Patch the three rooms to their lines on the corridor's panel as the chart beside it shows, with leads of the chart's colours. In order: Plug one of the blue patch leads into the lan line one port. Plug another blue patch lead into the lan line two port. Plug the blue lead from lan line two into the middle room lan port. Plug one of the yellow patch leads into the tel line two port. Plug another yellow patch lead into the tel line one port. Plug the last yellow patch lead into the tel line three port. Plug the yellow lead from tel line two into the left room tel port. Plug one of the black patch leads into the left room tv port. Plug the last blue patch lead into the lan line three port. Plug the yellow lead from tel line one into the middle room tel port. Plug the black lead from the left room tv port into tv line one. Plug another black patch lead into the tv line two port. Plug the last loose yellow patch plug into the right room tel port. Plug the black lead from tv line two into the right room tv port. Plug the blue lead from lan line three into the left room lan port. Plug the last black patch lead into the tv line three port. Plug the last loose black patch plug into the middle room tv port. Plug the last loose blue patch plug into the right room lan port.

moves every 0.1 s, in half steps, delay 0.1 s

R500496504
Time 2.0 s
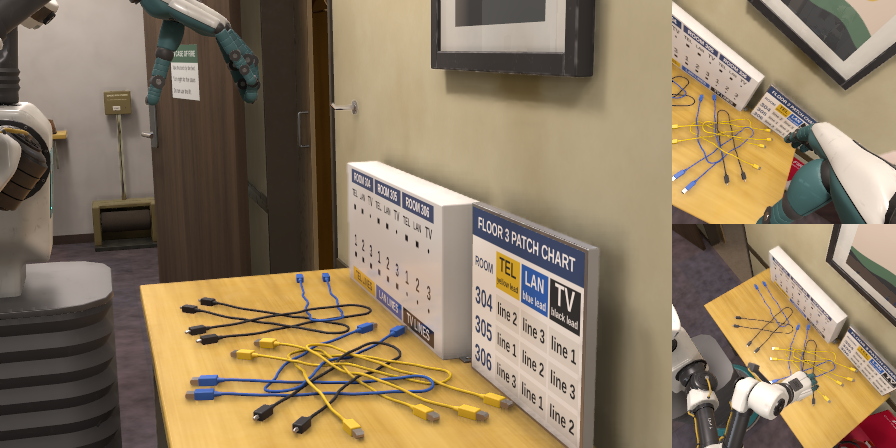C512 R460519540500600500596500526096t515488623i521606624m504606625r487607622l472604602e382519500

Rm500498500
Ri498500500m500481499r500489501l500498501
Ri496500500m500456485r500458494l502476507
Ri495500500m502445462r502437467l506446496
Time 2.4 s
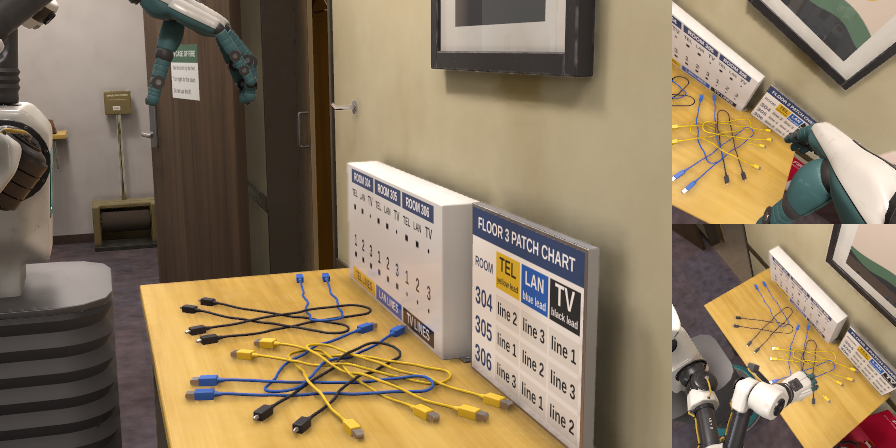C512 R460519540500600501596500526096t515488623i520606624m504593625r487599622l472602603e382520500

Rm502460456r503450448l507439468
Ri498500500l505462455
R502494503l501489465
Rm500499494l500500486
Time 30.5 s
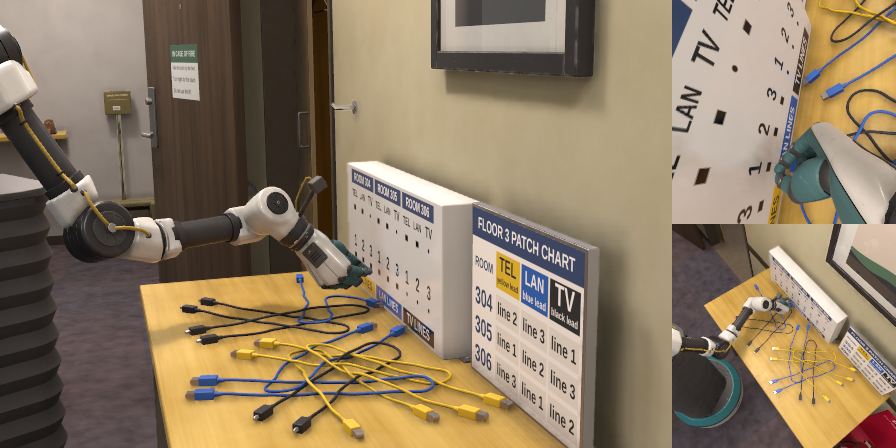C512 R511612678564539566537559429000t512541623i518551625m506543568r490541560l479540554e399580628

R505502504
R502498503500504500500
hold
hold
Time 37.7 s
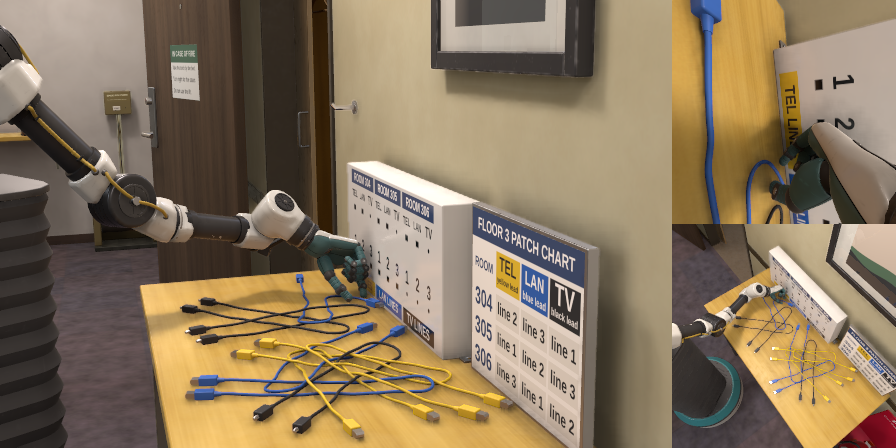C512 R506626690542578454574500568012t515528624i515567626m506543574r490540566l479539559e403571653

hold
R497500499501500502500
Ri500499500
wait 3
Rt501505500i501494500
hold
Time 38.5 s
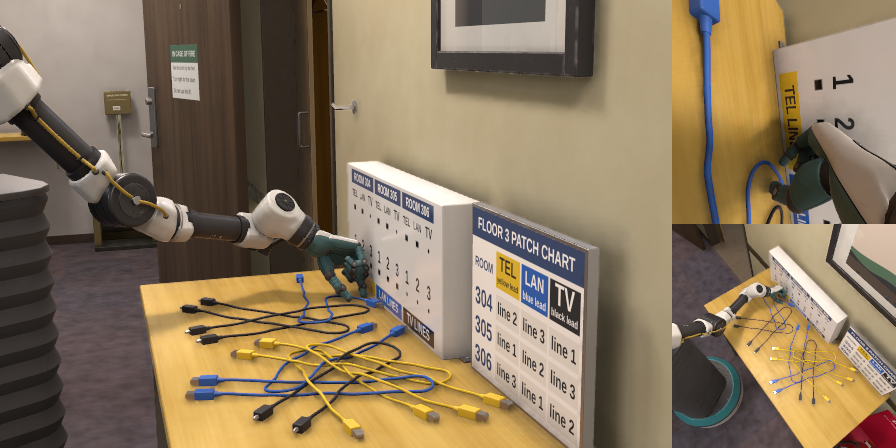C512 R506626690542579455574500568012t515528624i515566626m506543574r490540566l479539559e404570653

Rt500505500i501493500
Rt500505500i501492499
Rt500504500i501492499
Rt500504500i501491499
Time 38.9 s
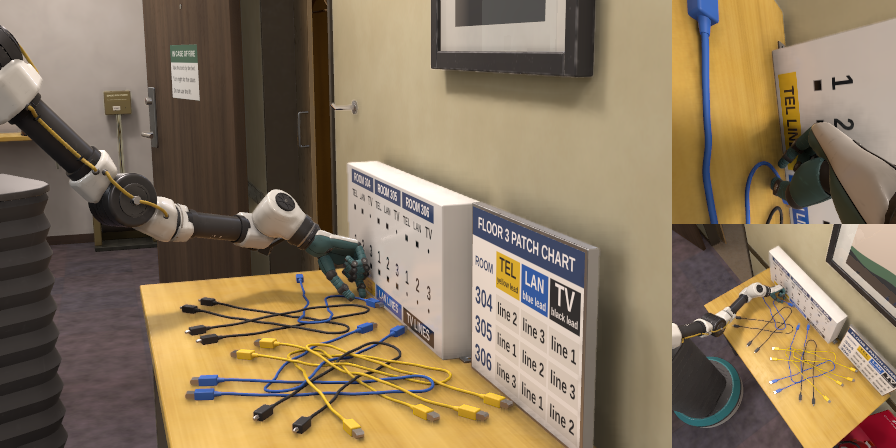C512 R507626690542579455573500568004t515534624i515562626m506543574r490540566l479539559e404570653

Rt500504500i501492499
Rt500505500i501492499
Rt500505500i501492499
Rt500505500i501492498
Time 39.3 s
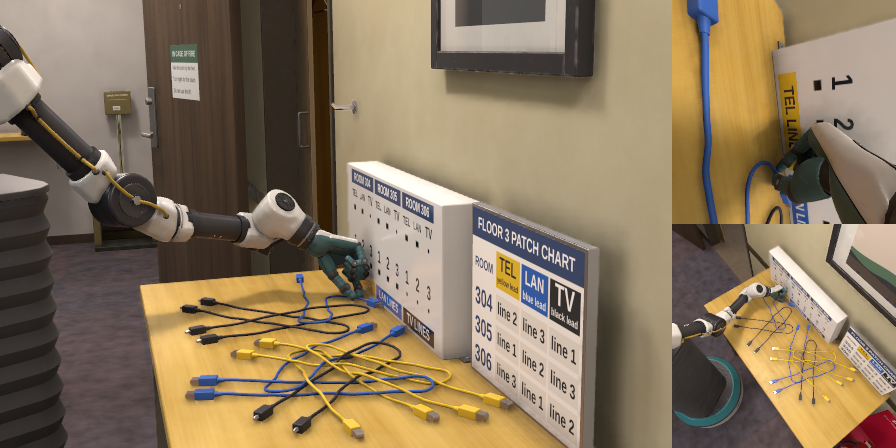C512 R507625690542579455573500568000t515538625i516555626m506543574r490540566l479539559e404570653

Rt500507500
hold
Rt501508497i502490497
Rt502521492i504478491m500500497r500500497l500500498
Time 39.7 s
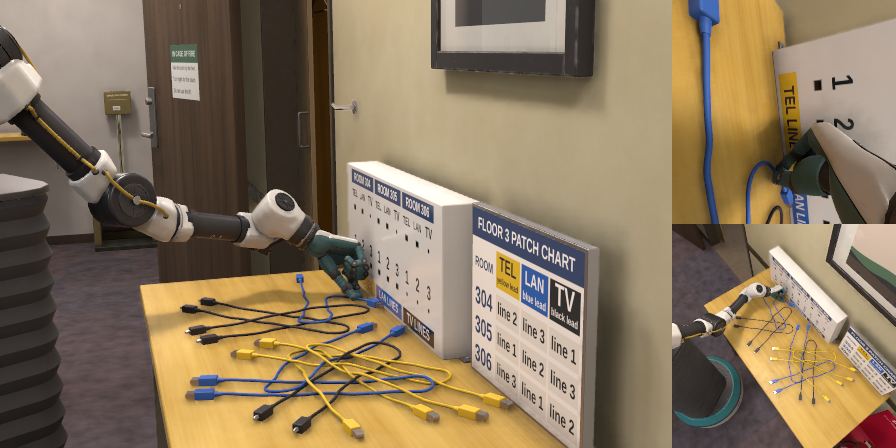C512 R506626690542579455574500568000t515541626i516554626m506543574r490540566l479539559e404570653

Rt503531486i506468484
Rt504532485i507468483m500500497r500500497l501500497
Rm500500497r500500497
Rm500500497r500500497l501501498
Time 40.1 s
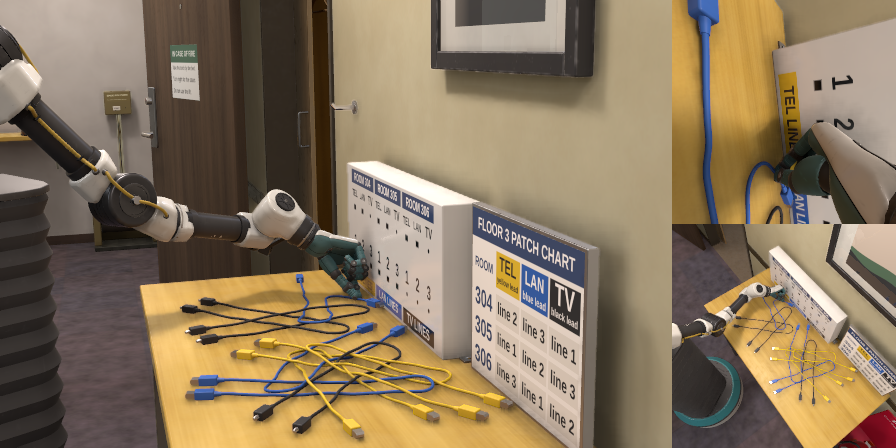C512 R506626690542579455574500568000t514544625i516552626m506543571r490540563l479539557e404570653

Rm500500497r500500497l500500498
Rm500500497r500500497l500500498
Rm500500497l500500498
Rm500500497r500501497l500501498
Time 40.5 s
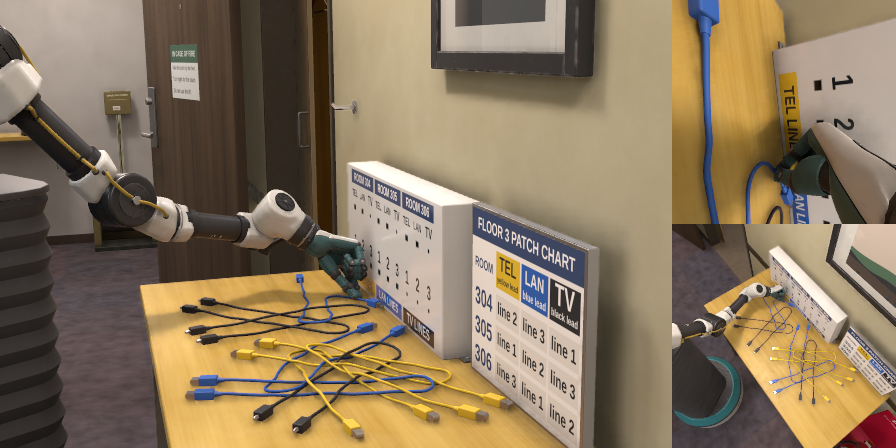C512 R506626690542579455573500568000t514544625i516552626m506544567r491540560l479539554e404570653

R492500498m500500497l500501498
R485500498m500501498
R477500500m500501498r499501499l500501499
R472500501m500501499
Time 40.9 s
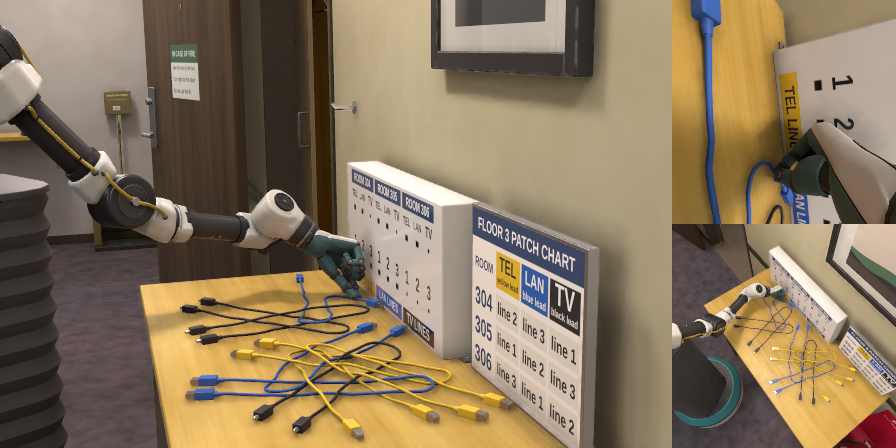C512 R506626690542579455574500568000t514544625i516552626m506544564r491541557l479541552e403571653

R467500504r499501499l500501499
R463500504r500502499
R458500505
R460500504
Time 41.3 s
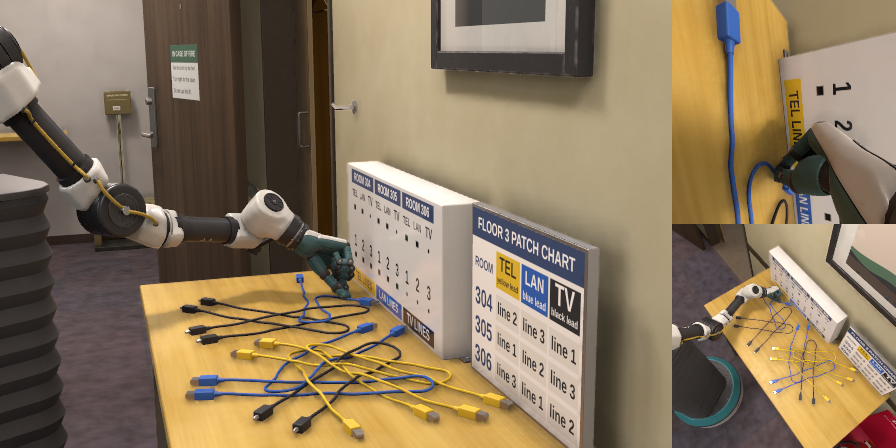C512 R500626691542579455574500568000t514544625i516552626m506545563r490542556l478542551e398575651

R473500502
R487500501
hold
hold
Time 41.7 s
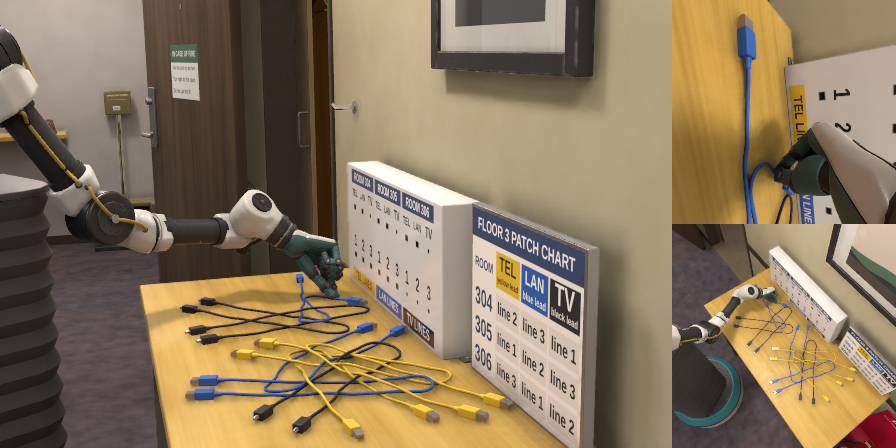C512 R495626691542579455574500568000t514544625i516552626m506545563r490543556l478542551e394577650

Rt504526488i506472486m500500501r500500501l500500501
Rt502509495i502489494m500499505r500499502l500500503
Rt501489499i499508499m500499509r500499505l501498507
Rt501482500i499515500m500501507r500498505l500498504
Rt501479500i499518500m500500503l500499502
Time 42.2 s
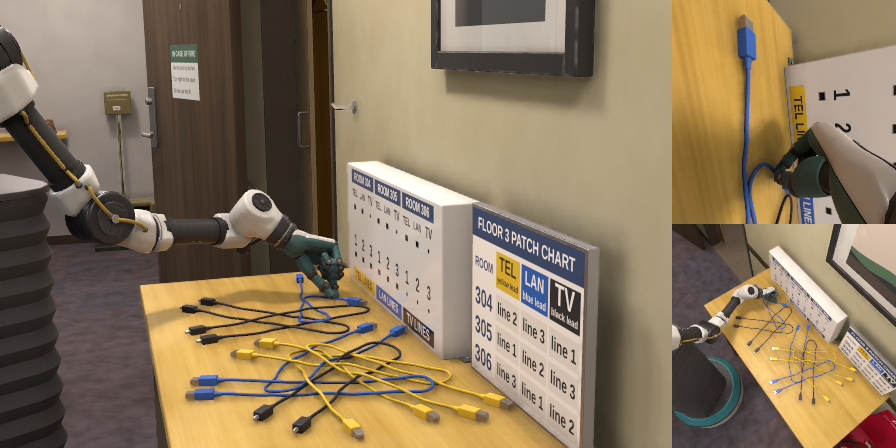C512 R495626691542579455574500568000t515543624i516553625m506544568r490542558l478541554e394577650

Ri498517500m500500502r500500502l500500502
Rt500492500i499512500r500500502
Ri499507500m500500502r500500502
R497496499t501508500i501496500r500499503l501499502
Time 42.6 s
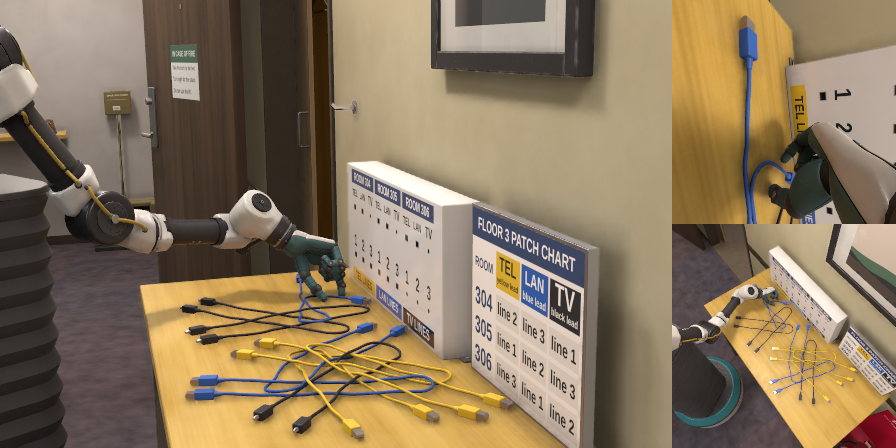C512 R495626691541579455574500568020t515523624i515572625m506544572r490541563l478540558e394577650

R497494499t502519496i502483497m500500498r500499500l501500499
R497484499t503528492i503473493m500500497r500500497l501500498
R497468499t503524491i503477492m500500497r500500497
R497452499t499485504i499511504m500500502r500500502l500500502
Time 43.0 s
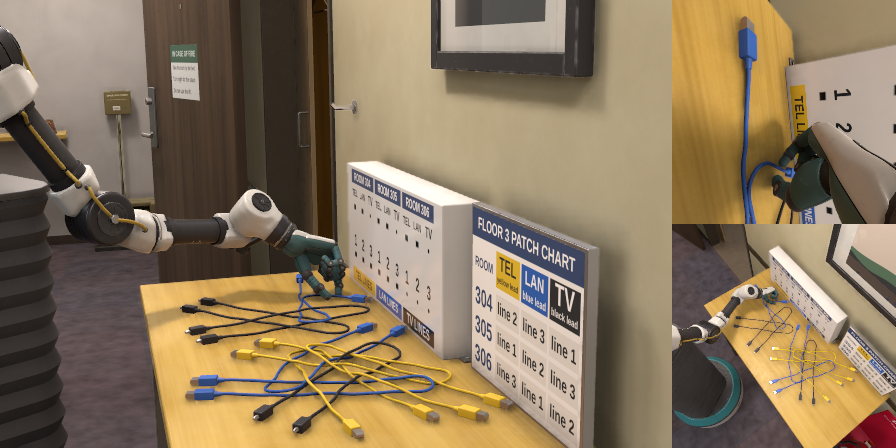C512 R495625691541579455574500568000t516540621i516558622m506544571r490540563l479540557e394577650

R497442499t498480505i498514505m500500502r500499503l500500502
R498448501t498477505i498516504m500500502r500500502
R498470501t499492501i499504500m500500502r500500502l500499501
Rt500501499i500499499
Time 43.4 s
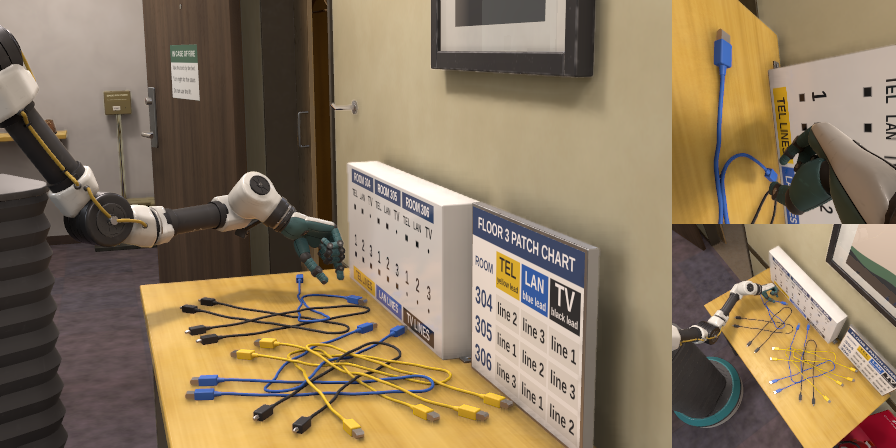C512 R495616691541579455573500568018t515524625i515570626m506544572r490540565l479540559e394578650

hold
hold
Ri500499500
hold
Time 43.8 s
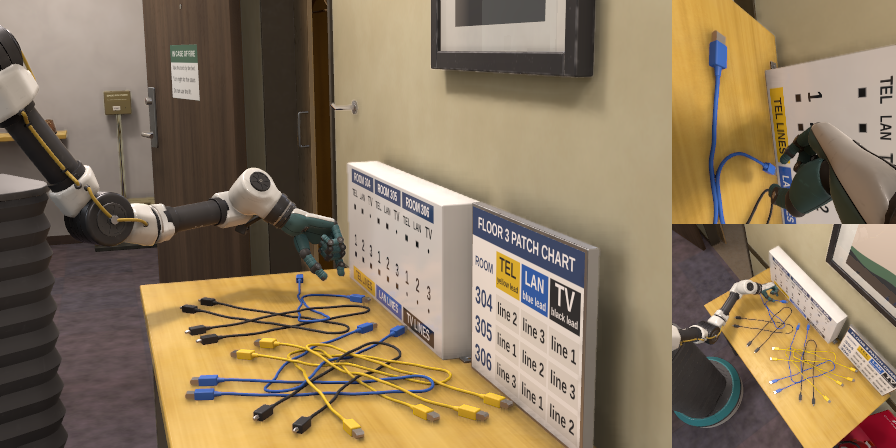C512 R495615691541579455574500568017t515524624i515569625m506544574r490540566l479539559e394578650

hold
hold
R502478499499498498500
R505462497498494497500
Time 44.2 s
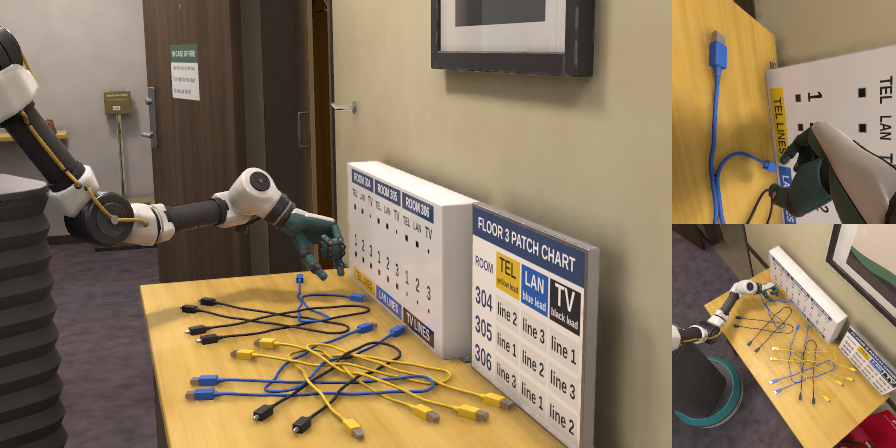C512 R495614691542579455573500568017t515525624i515569625m506544574r490540566l479539559e394578650

R516454495497486495500
R523462491493480493500
R531476490492474491500
R535494488491470489500
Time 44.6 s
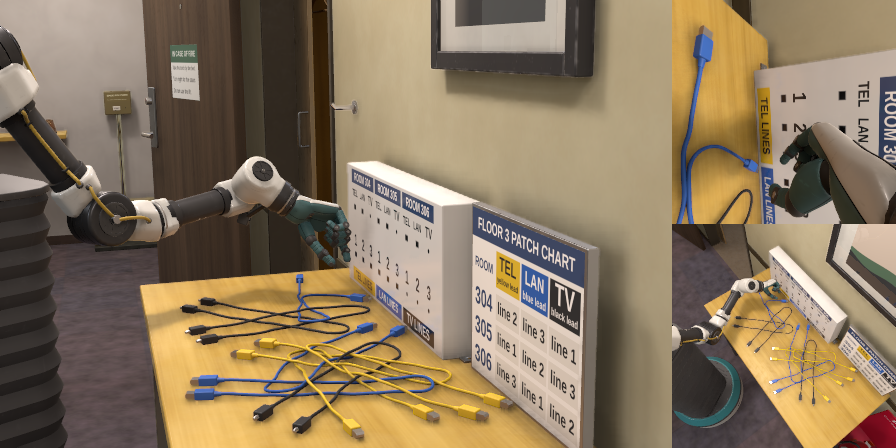C512 R499607690549576457566500575016t515525624i515569625m506544574r490540566l479539559e395577648

R532516487494472490500
R524532490495478491500
R516538495497486495500
R506536499
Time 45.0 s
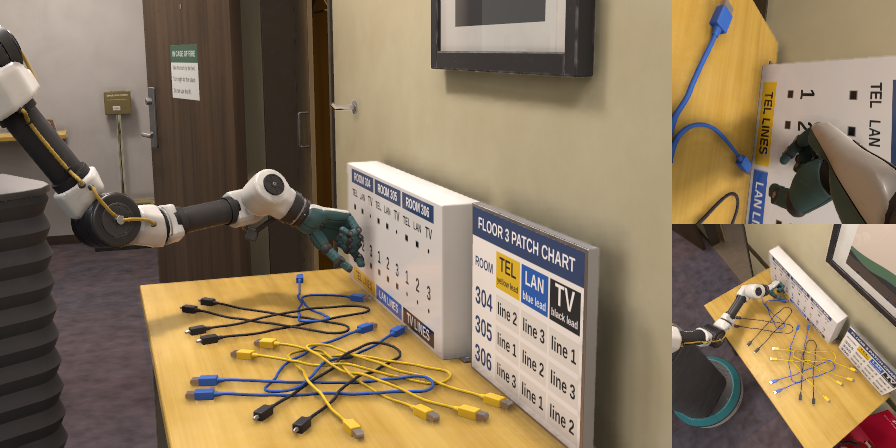C512 R506611688561570463551500586016t515525624i515569625m506544574r490540566l479539559e398577643

R500520500
hold
hold
hold
R497508499
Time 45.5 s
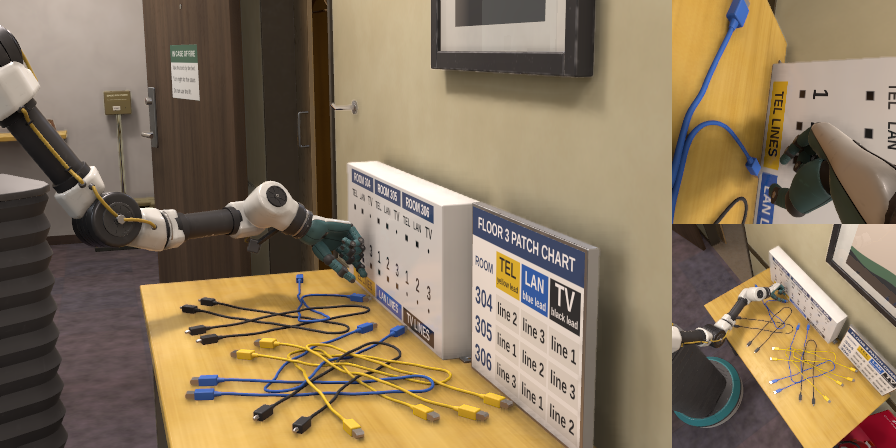C512 R507616688562570464550500586016t515525624i515569625m506544574r490540566l479539559e399577643

R498520501500498500500
R497526502
R497528502
R497528502
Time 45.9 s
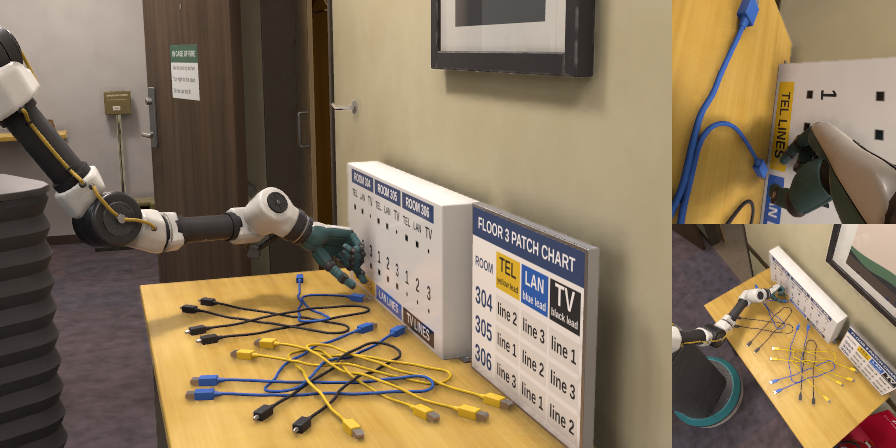C512 R507619688562570465550500587016t515525624i515569625m506544574r490540566l479539559e399577643

R498524501
R497516499
R497510499
hold
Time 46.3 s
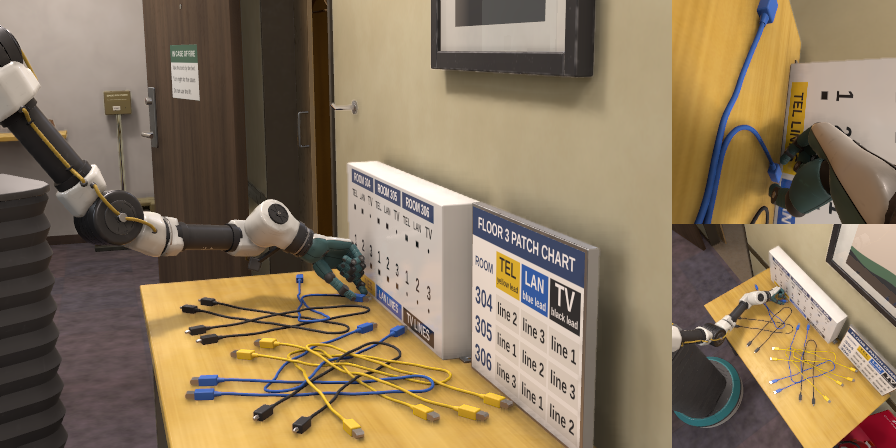C512 R507625688562570465549500587016t515525624i515569625m506544574r490540566l479539559e399577644

hold
hold
Rt500505500i500494500
Rt501511500i501488500
hold
